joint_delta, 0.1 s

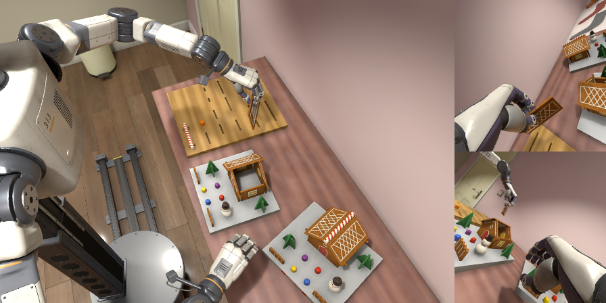R joints -3 51 -26 95 -27 25 66, 489 -228 111, 46 49 -74, 52 53 67, 30, tips 15 24 124, 21 69 126, 4 69 125, -12 70 122, -27 72 109. L joints 50 53 -60 101 49 -44 23, 616 211 224, 20 -8 -98, -87 44 -21, 1, tips 16 -40 125, 22 -58 125, 5 -56 124, -10 -40 66, -22 -39 60. Torso joints 891. Base. Camera 463 -589 1070, 4 59 -81, 98 -16 -7

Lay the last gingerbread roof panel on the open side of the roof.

R500502500503500498502501t500499500i500499500r500501500l500500500 L509499473502575572397499t499491497i500504499m500506497r500500500l500500500 T499 B500500500
